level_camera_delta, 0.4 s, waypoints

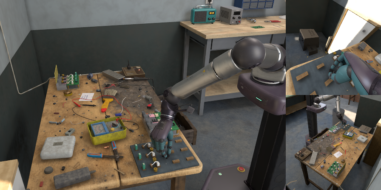R 92 683 807, 18 97 -14, -66 1 -75, 4, tips 15 33 124, 16 60 125, 6 43 74, -10 40 66, -22 39 59. Base. Camera 714, 0 46 89, 100 1 0

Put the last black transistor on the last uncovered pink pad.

R500505500500499500499t500502500i500497500m500500500r500500500l500500499 B501500500
